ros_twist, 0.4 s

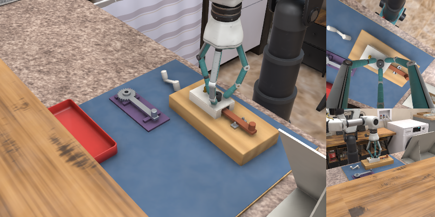R 395 88 89, 0 0 -100, 0 100 0, 30, tips 0 -22 199, 18 11 199, -19 11 199. Camera 927 555 636, -47 -60 -64, -78 63 -1

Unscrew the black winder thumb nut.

twist: {linear: {x: 0.000, y: 0.000, z: 0.000}, angular: {x: 0.01, y: 0.01, z: -2.14}}
gripper: {position: 0.030}
thumb: {thumb_x: 0.000, thumb_y: 0.000, thumb_z: 0.000}
index: {index_x: 0.000, index_y: 0.000, index_z: 0.000}
middle: {middle_x: 0.000, middle_y: 0.000, middle_z: 0.000}
